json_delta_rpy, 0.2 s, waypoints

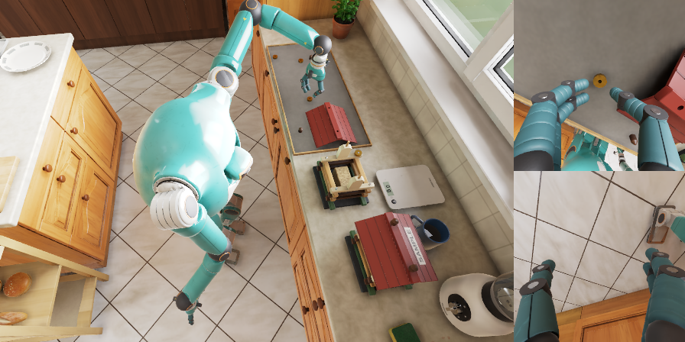R 2 -435 414, 1 0 -100, 0 100 0, 126, tips 0 -75 146, 12 74 147, -12 74 147. L 377 489 961, -1 0 -100, 79 -62 0, 30, tips 0 24 145, 12 -23 147, -12 -23 147. Base. Camera 307 -484 1866, -9 49 -86, 98 18 0

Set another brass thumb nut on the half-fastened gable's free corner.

{"right": {"position": {"x": 0.0, "y": -0.1, "z": 0.0}, "index": {"index_x": 0.0, "index_y": -0.1, "index_z": 0.0}, "middle": {"middle_x": 0.0, "middle_y": -0.1, "middle_z": 0.0}}, "left": {"position": {"x": 0.0, "y": 0.0, "z": -8.0}, "thumb": {"thumb_x": 0.0, "thumb_y": 0.3, "thumb_z": 0.1}, "index": {"index_x": 0.0, "index_y": -0.1, "index_z": -0.1}, "middle": {"middle_x": 0.0, "middle_y": 0.0, "middle_z": 0.3}}, "base": {"forward": -0.2, "left": 0.0, "turn_left": 0.0}}
